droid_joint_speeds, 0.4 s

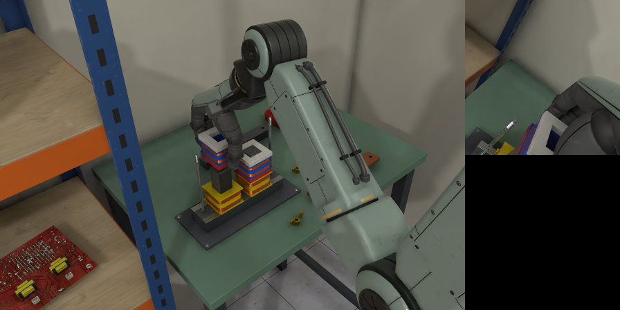R joints 0 10 117 6 -91 -9, 601 41 951, 0 0 -100, 98 19 0, 51, tips 20 21 148, 27 91 150, 5 91 150, -16 89 145. Torso joints 684. Base. Camera 2 288 1440, 72 -33 -61, -45 -89 -6

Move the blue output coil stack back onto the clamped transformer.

[-0.02, -0.03, 0.00, 0.00, 0.04, -0.01, 0.68, 0.000, 0.000, 0.000, 0.000, 0.000, 0.000, 0.000, 0.000, 0.000, 0.000, 0.000, 0.000, 0.000, 0.000, 0.000, 0.000]
